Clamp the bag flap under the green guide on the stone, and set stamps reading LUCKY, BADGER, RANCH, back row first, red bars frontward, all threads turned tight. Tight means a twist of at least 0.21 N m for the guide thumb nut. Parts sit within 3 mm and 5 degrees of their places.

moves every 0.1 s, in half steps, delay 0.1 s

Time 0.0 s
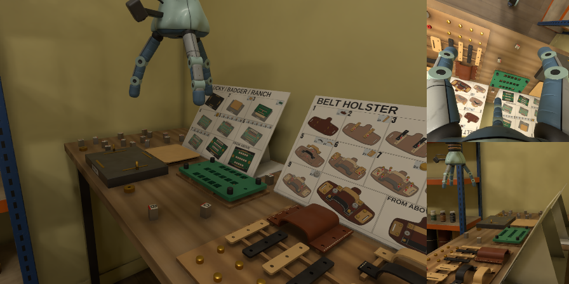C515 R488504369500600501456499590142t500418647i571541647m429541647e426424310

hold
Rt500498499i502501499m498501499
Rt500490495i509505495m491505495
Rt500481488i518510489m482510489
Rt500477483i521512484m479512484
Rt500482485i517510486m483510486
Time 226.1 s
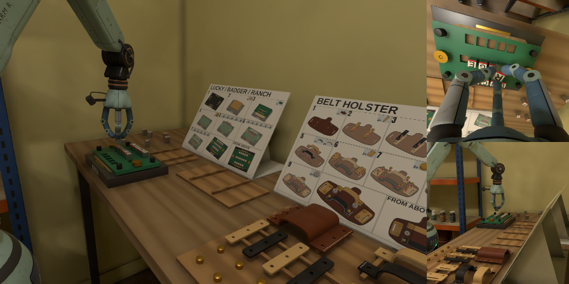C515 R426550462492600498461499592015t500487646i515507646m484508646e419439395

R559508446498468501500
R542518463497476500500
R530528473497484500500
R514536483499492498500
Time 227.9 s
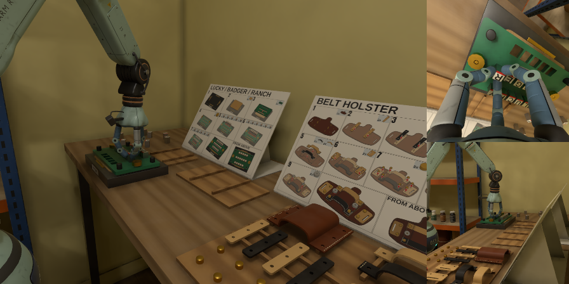C515 R439561449492600498440497580015t500487646i515508646m484508647e425438391

R500508500
hold
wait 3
Rt500503499i493497497m507497497
Rt500500499i499500500m501500500
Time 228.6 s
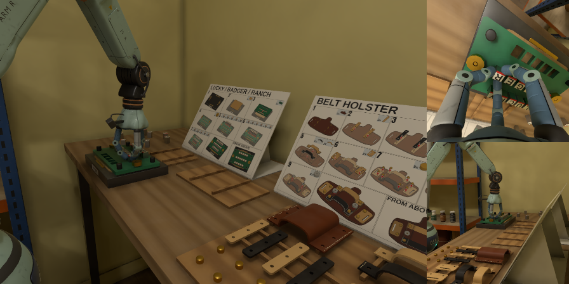C515 R439562449492600498440497580015t500487646i515508646m484508646e426439392

Rt500498500i502501500m498501500
Rt500496500i503502500m496502500
Rt500496500i503502500
Ri502502500
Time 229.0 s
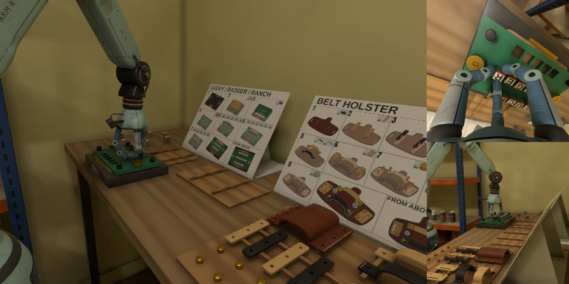C515 R439562449492600498440497580020t500485646i517508647m482509647e426439392

Rt500497500m501500500
Rm501500500
hold
Rt500499500
Rm500501500
Rt500499500
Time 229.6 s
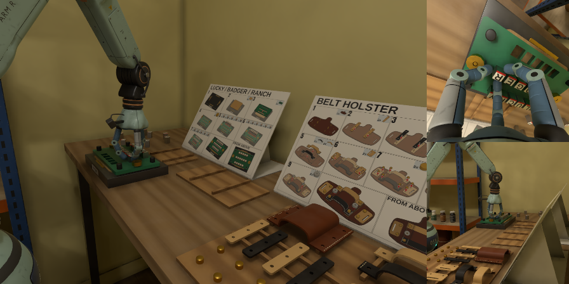C515 R439562449492600498440497580025t500480646i519510647m482510647e426439392

hold
R500488500
R503464500t500499501
R504448502
R504446502
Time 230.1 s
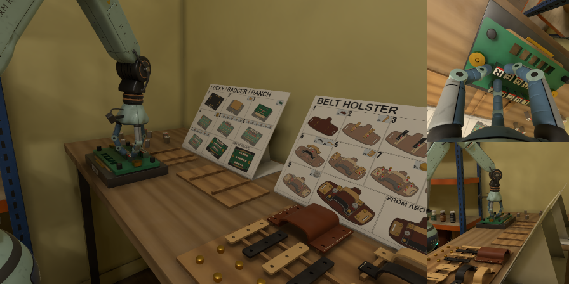C515 R439557450492600498440497580026t500479646i519510647m482511647e425438390

R503460500
R501482502
hold
hold
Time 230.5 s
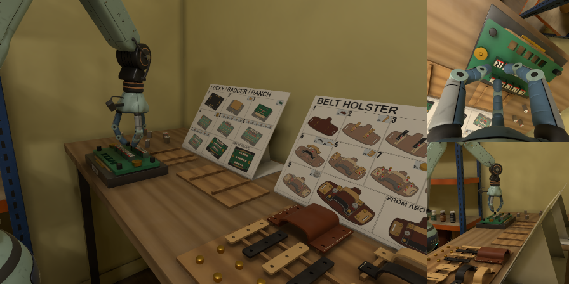C515 R440550450492600498440497580026t500479647i519510647m482511647e424435386

hold
B503501496
B513503483
B525505466
B537507450
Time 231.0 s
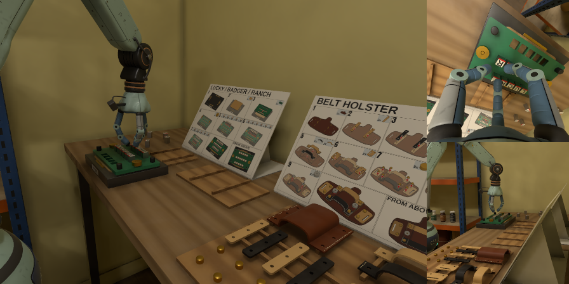C515 R443550450492600498441497581026t500479647i519510647m482511647e426435388

B544508440
B547508436
B546508438
B540508446
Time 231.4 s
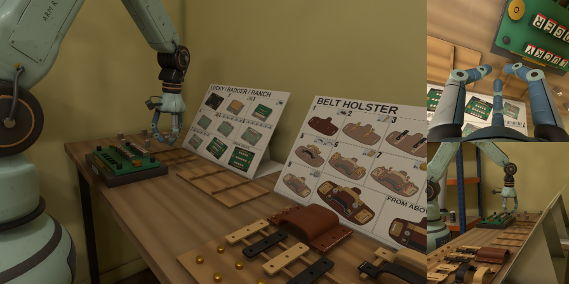C515 R471550458492600499456497590026t500479647i519510647m482511647e443435399

B529506459
B517503475
hold
hold
